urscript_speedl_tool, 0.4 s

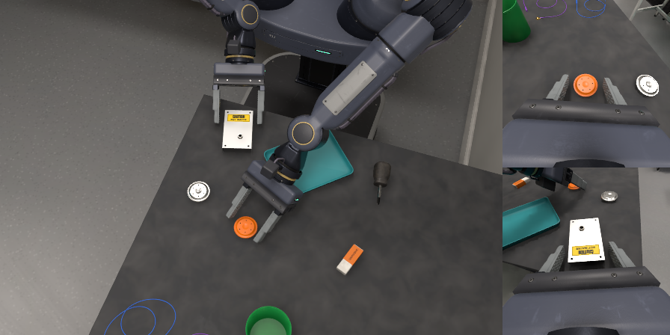R -45 1015 706, -3 54 -84, -100 0 4, 84. L -26 1015 450, -54 63 -56, -72 0 69, 66. Camera 1832, -1 87 50, 100 2 0

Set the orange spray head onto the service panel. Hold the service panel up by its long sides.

speedl(in_tool([0.002, 0.001, 0.002, 0.00, 0.00, 0.00]), a=5) # right
rq_move(153) # right
speedl(in_tool([-0.002, 0.001, 0.002, 0.00, -0.01, 0.00]), a=5) # left
rq_move(195) # left
